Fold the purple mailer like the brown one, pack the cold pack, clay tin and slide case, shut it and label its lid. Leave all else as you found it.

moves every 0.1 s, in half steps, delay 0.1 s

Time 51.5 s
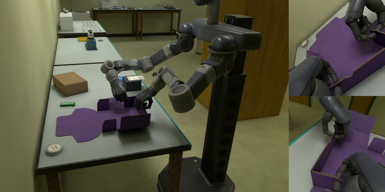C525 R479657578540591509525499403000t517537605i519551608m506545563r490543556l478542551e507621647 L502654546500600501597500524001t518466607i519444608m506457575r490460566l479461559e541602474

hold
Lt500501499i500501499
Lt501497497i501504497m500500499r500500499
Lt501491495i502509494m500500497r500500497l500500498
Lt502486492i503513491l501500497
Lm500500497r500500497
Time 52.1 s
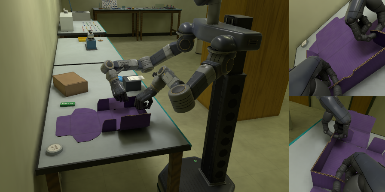C525 R479657578540591509525499403000t517537605i519551608m506545563r490543556l478542551e507621647 L502655546500600501597500524000t518464605i519449607m506457573r490460565l479461559e541602474

L500502500t501486492i503514491m500500497r500500497l501499497
L498506501m500500497r500500497
L497510499m500500497r500500497l500500498
L498512501m500500497r500500497l500500498
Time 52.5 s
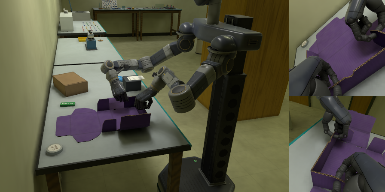C525 R479657578539591509524499403000t517537605i519551608m506545563r490543556l478542551e507621647 L501655546500600501597500524000t518464606i519450607m506457569r490460561l479460555e541602474

L498512501
Li503512493m500500497r500499497l500499498
hold
Lt502484492m500500497l500499498
Rt502510495i502488491 Lm500499498r499499499
Rt501503499i501496498
R503506503t500499500i500501500
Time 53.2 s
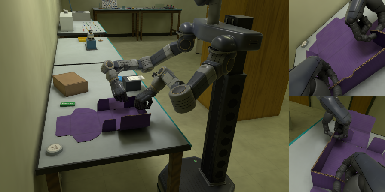C525 R479657578539591509524499403000t517537605i520551608m506545563r490543556l478542551e506621647 L501655546500600501597500524000t518464605i520450606m506456564r490459557l479459551e541603474

R502504506t500498500i500502500 Lm500499499r500498499l500499500
R502502506t500496500i499504500
R499500504t500495500i499505500
R496494501t500489501i498515500m500499505r500498504l500499502
